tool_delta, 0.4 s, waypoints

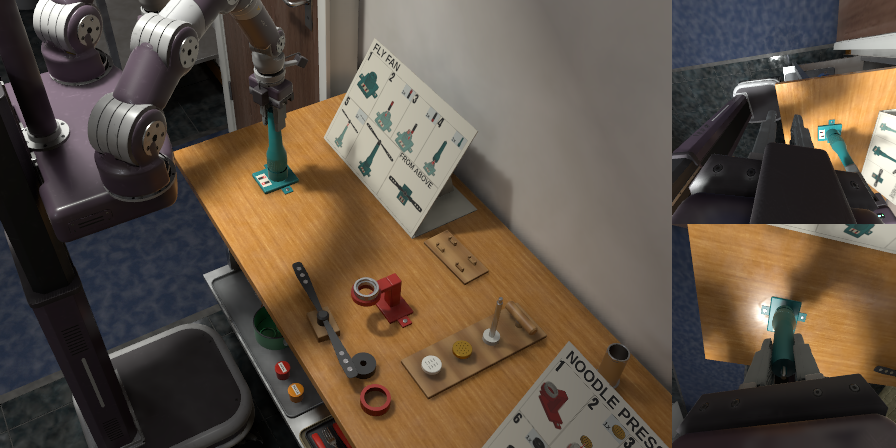R -148 1137 1420, 1 100 1, 77 0 -63, 28. L -409 1062 1550, 0 100 0, 98 0 19, 24. Base. Camera 2121, 0 72 69, 100 0 0

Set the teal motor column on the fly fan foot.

R499501502500499547472 L500500500 B500500500
